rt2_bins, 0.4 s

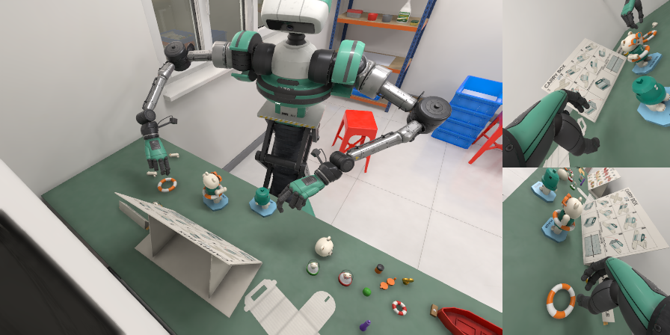R 462 -399 927, 11 -8 -99, 60 80 0, 19, tips 15 30 125, 23 71 126, 6 58 125, -10 40 66, -22 39 60. L 474 151 963, 34 -17 -92, -63 69 -36, 60, tips 15 -9 124, 24 -84 125, 6 -84 125, -10 -40 66, -21 -39 60. Base. Camera 983 248 1619, -66 -31 -68, -40 92 -2

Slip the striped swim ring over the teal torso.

0 128 128 128 128 128 128 241 128 132 128 128 123 128 128 124 128 128 128 128 128 128 128 128 128 128 128 128 128 96 128 128 128 128 128 128 128 128 128 128 128 128 128 128 128 128 128 128
